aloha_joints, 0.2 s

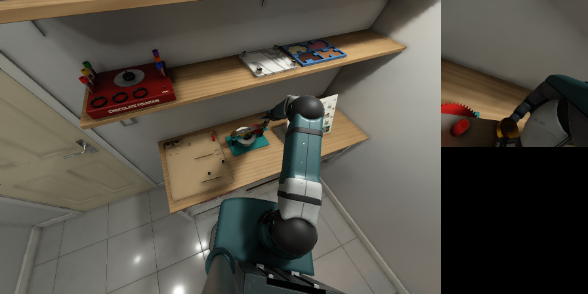R joints 3 62 79 2 0, 742 -15 176, 0 0 -100, 100 -5 0, 12, tips 15 28 124, 15 67 126, 7 45 70. Torso joints 886. Base. Head 10 58. Camera 8 184 963, 52 9 -85, 17 -99 0
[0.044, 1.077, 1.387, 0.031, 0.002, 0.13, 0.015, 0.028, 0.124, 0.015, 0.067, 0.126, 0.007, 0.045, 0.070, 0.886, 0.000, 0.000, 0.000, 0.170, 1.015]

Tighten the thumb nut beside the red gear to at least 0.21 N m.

[0.043, 1.076, 1.388, 0.033, 0.002, 0.19, 0.014, 0.024, 0.124, 0.015, 0.071, 0.126, 0.007, 0.045, 0.069, 0.886, 0.000, 0.000, 0.001, 0.172, 1.015]
